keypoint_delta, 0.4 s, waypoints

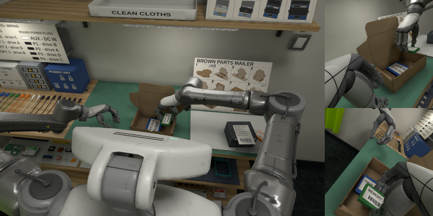R 20 716 660, 1 100 0, -97 1 25, 40, tips 14 22 134, 25 78 135, 7 78 136, -11 77 131. L -237 710 618, 44 89 -9, -52 17 -83, 27, tips 15 -29 134, 25 -72 136, 7 -72 135, -11 -74 132. Base. Camera 1661, 0 70 72, 100 0 0

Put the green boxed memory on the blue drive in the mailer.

R435530518486501505513500496t500517497i498490498m500494498r500498499 L500500500502499504498500496t500499500m500500500r500500500 B500500500
